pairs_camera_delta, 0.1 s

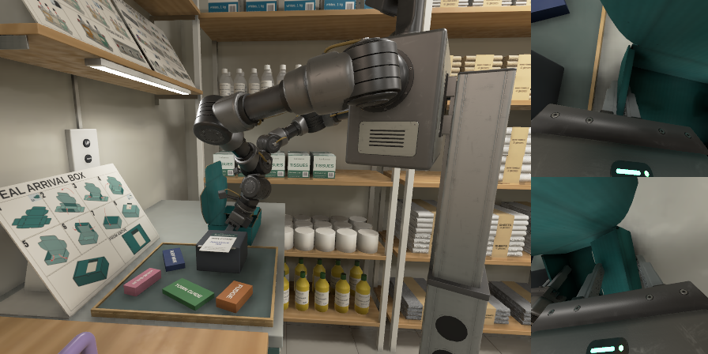R -103 124 1124, -41 91 -7, 14 14 98, 58. L -139 205 937, -53 81 23, 14 -18 97, 9. Base. Camera 396, 1 -98 -18

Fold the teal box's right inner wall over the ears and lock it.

R: position x=-8 y=+12 z=-2 rotation rx=+6.5 ry=+0.2 rz=+1.6 grip=-18 | L: position x=-2 y=+9 z=+0 rotation rx=+0.1 ry=+0.0 rz=+2.5 grip=-3 | base forward=+0 left=+0 turn_left=+0.0
